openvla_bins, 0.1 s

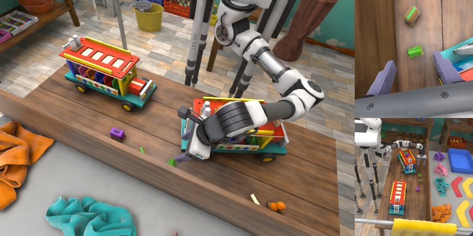R 16 91 598, -48 40 78, 25 -79 56, 66. Base. Camera 721, 6 -57 -82

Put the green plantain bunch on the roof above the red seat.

128 129 129 129 130 129 153 128 128 128
